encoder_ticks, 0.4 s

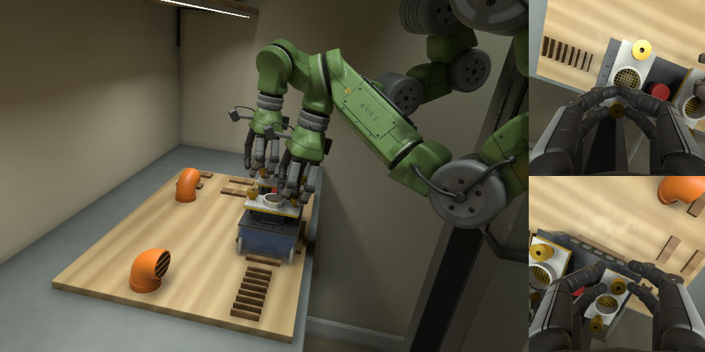R joints -23 -43 96 53 136 127 -139, 416 -51 158, 7 5 -100, 46 -89 -1, 31, tips 18 -23 147, 18 24 147, -18 23 147, -18 -24 146. L joints -35 -47 65 101 54 -150 -158, 322 68 158, 15 5 -99, 32 -95 0, 0, tips 19 9 143, 18 -5 141, -18 -17 146, -18 18 146. Torso joints 816. Base. Camera 277 735 473, 14 -91 -39, -98 -19 10
1786,1562,3139,2654,3591,3493,462,31,18,-23,147,18,24,147,-18,23,147,-18,-24,146,1651,1515,2791,3194,2664,337,254,0,19,9,143,18,-5,141,-18,-17,146,-18,18,146,816,0,0,2048

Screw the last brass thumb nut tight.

1783,1557,3138,2660,3587,3488,465,16,18,-16,147,18,16,147,-18,16,147,-18,-17,146,1653,1515,2792,3194,2663,337,256,33,19,25,147,18,-24,147,-18,-26,147,-18,26,147,816,0,0,2048
